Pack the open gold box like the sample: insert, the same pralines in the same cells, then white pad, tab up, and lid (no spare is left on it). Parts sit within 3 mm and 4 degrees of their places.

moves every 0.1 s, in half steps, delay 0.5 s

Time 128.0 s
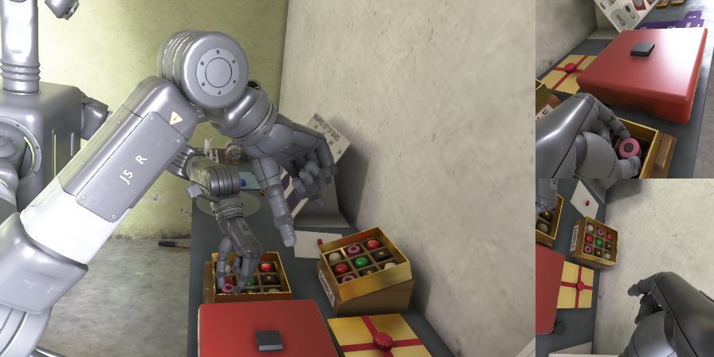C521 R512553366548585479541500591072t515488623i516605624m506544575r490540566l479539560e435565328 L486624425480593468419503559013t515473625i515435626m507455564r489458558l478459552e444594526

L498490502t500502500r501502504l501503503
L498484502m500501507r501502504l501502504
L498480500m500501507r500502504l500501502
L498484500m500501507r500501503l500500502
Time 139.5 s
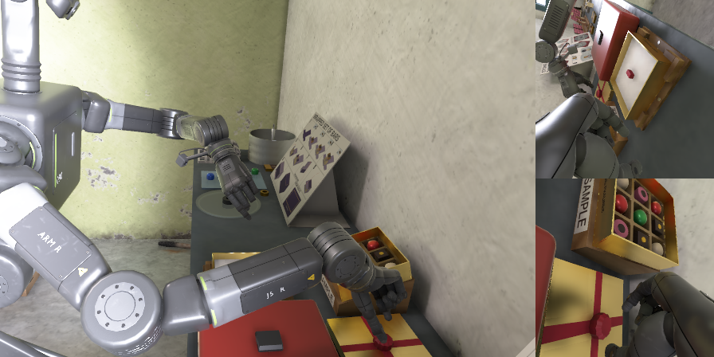C521 R558620400548585479541500591029t515517625i515577625m506544575r490540566l479539559e457591361 L491607486553585508486499599019t515477624i515429626m506457574r490460566l479461560e420576571

hold
hold
hold
hold
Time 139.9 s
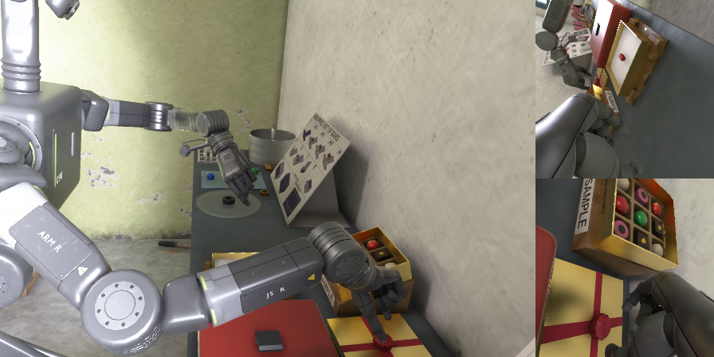C521 R558620400548585479541500591029t515517625i515577625m506544575r490540566l479539559e457591361 L489607502553585508486499599019t515477624i515429626m506457574r490460566l479461560e410574578

L497498496
hold
hold
hold
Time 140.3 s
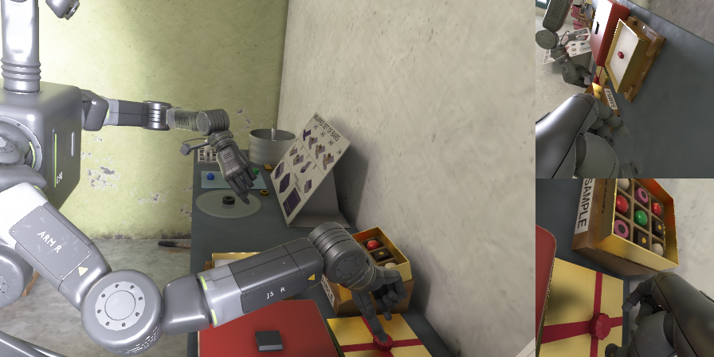C521 R558620400548585479541500591029t515517625i515577625m506544575r490540566l479539559e457591361 L489607503552585508486499599019t515477624i515429626m506457574r490460566l479461560e410574578

R500514498
R502530498
R500540498
R500536498 L500498500
R498520500
R498506500
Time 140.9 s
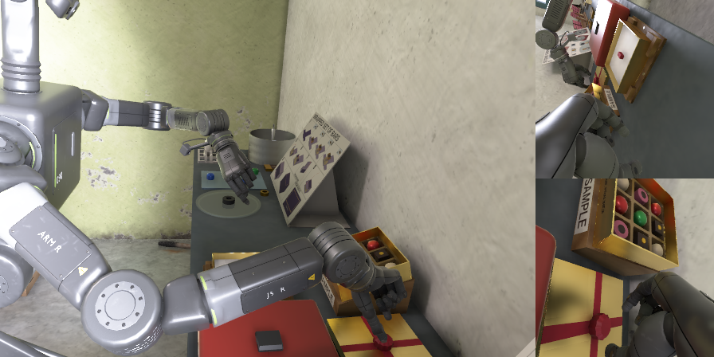C521 R559620400548585479541500591029t515517625i515577625m506544575r490540566l479539559e457591361 L489607502552585508486499599019t515477624i515429626m506457574r490460566l479461560e410574578

hold
hold
hold
hold
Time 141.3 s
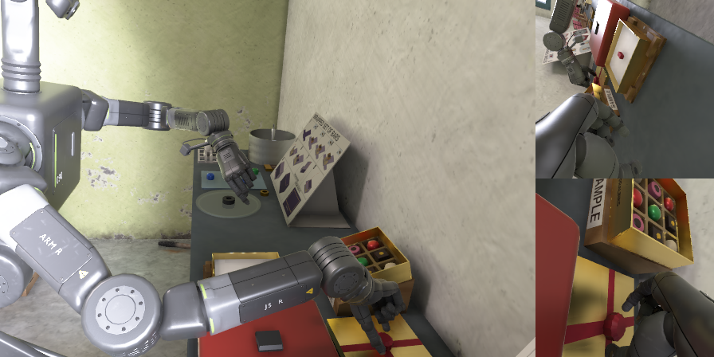C521 R559627400548585479541500591029t515517625i515577625m506544575r490540566l479539559e456593362 L489607502552585508486499599019t515477624i515429626m506457574r490460566l479461560e410574578

R500498498
Rt501499500
R498498498
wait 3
Rt501505500i500495500
hold
Rt500505500i500495500
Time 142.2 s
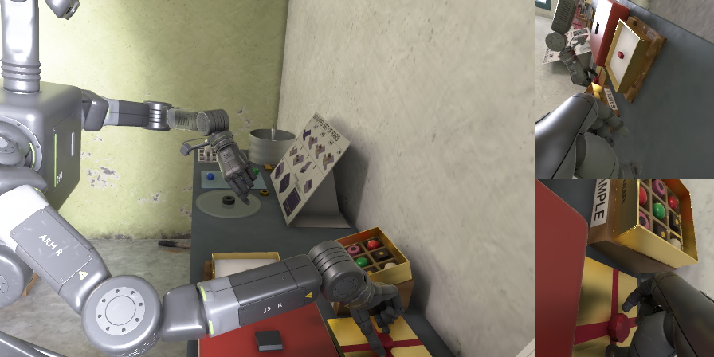C521 R559628400548585479541500591029t515516625i515577625m506544575r490540566l479539559e456593362 L489607502552585508486499599019t515477624i515429626m506457574r490460566l479461560e410574578

Rt500505500i500495500
Rt500505500i499495500
Rt501505500i500495500
Rt501505500i500494500
Rt501506500i500499500
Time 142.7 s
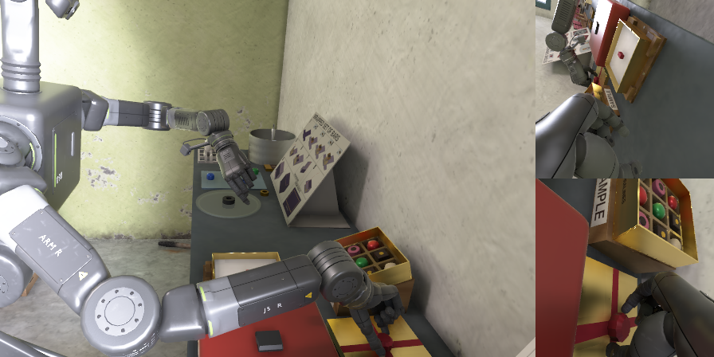C521 R559628399548585479541500591024t515519625i515573625m506544575r490540566l479539559e456593362 L489607502552585508486499599019t515477624i515429626m506457574r490460566l479461560e410574578

Rt501504499i501495499m500500499
Rt501508498i501491498m500500497r500501498l500500498
Rt501509497i501488497r500500497
Rt501506498i501493498m500500497r500500497l501500497
R498486498t501505499i501495499m500500497r500500497
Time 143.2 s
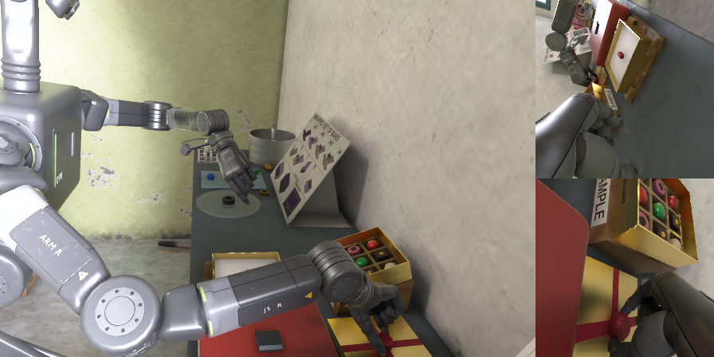C521 R559628400548585479541500591018t514524625i515570626m506544575r490540566l479539559e456593362 L489607502552585508486499599019t515477624i515429626m506457574r490460566l479461560e410574578

R498462498m500500497r500500497l501501498
R498430500m500500497l500501498
R496402503502502500500m500500497r500501498
R486388503502502502500e514454487
R474384505e511452482
